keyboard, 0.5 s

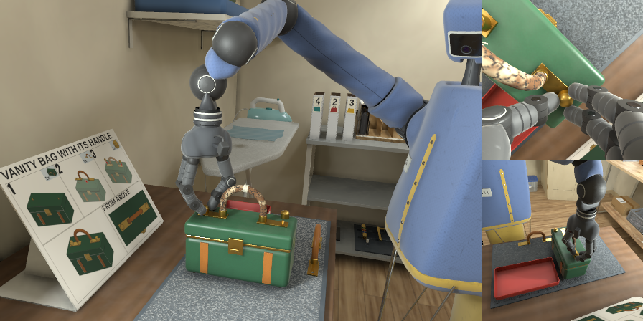R -63 335 829, 0 100 -1, -89 0 -45, 7, tips 0 -16 175, 15 16 178, -15 13 177. Camera 496, 1 27 96, 100 -5 0

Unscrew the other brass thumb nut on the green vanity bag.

> a2 w1 q42 x7 thumb 0 2 0 index 0 -3 -1 middle 0 -1 0
